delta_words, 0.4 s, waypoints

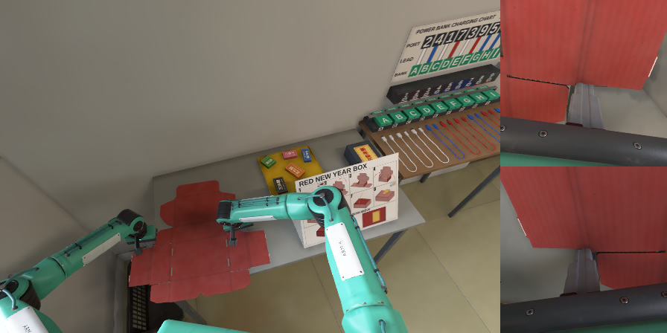R -74 1057 512, 27 95 15, -95 28 -13, 0. L -475 1062 454, -1 100 0, -99 -1 -14, 0. Base. Camera 1872, -4 78 62, 100 5 0

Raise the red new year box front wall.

R left 1 up 6 near 9 tipaway 0 L left 5 up 9 cw 1 open 15 B500500500
